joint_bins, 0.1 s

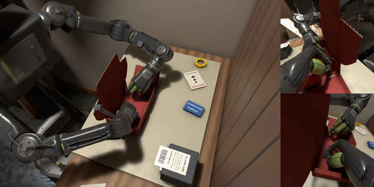R joints 68 4 -73 58 106 -76 -40, 437 102 27, -40 0 -92, -6 100 3, 0, tips 13 56 115, 22 52 123, 9 79 121, -10 44 55, -22 43 50. L joints 41 46 -32 81 112 -97 -48, 411 225 57, -42 -28 -86, -18 96 -22, 0, tips 14 -39 124, 23 -47 125, 7 -49 125, -10 -41 60, -21 -40 55. Torso joints 356. Base. Camera 809 -256 895, -34 47 -81, 84 54 -3

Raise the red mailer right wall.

128 128 128 128 128 128 128 66 127 125 129 128 129 129 128 130 128 128 128 128 129 128 129 128 128 128 128 128 128 128 0 128 128 128 128 128 128 128 128 128 128 128 128 128 128 128 128 128 128 128
